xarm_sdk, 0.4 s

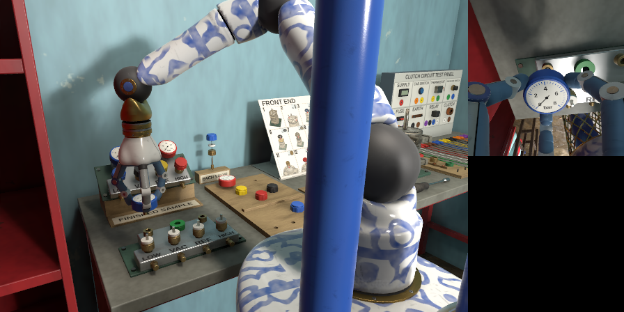R 412 305 101, 0 0 -100, -44 -90 0, 49, tips 0 -32 146, 29 16 146, -28 16 146. Base. Camera -306 328 407, 91 -30 -29, -31 -95 -1
arm.set_servo_cartesian([412.5, 305.0, 101.2, -180.0, 0.0, -26.3])
arm.set_gripper_position(293)
arm.move_thumb(0.0, -31.6, 145.8)
arm.move_index(28.9, 16.4, 146.1)
arm.move_middle(-28.1, 16.4, 146.0)
base.move(0.0, 0.0, 0.0)

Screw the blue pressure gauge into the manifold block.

arm.set_servo_cartesian([411.6, 303.4, 82.3, -179.9, 0.1, -26.6])
arm.set_gripper_position(205)
arm.move_thumb(0.0, -10.9, 137.6)
arm.move_index(1.2, 1.0, 132.6)
arm.move_middle(-0.6, 2.0, 132.2)
base.move(0.2, 0.0, 0.0)
